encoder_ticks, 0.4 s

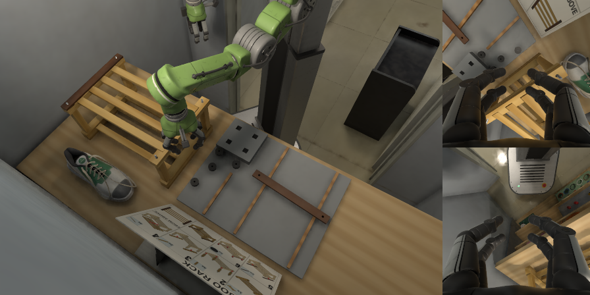R joints -17 -56 38 127 125 141 52, 221 -155 145, 0 0 -100, 0 100 0, 42, tips 18 -29 147, 18 29 147, -18 29 147, -18 -28 147. L joints 26 -29 89 54 117 151 -93, 414 367 233, -1 1 -100, 100 -6 -1, 36, tips 18 26 146, 18 -26 147, -18 -26 146, -18 26 147. Torso joints 829. Base. Camera 436 849 1024, -13 -48 -87, -94 33 -4
1860,1416,2485,3489,3476,3650,2640,42,18,-29,147,18,29,147,-18,29,147,-18,-28,147,2349,1714,3059,2666,3376,3767,990,36,18,26,146,18,-26,147,-18,-26,146,-18,26,147,829,0,0,2048

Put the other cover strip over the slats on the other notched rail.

1854,1416,2486,3488,3473,3652,2644,42,18,-29,147,18,30,147,-18,29,147,-18,-28,147,2352,1716,3058,2664,3377,3766,988,35,18,25,147,18,-25,146,-18,-26,147,-18,26,146,829,1,7,2090
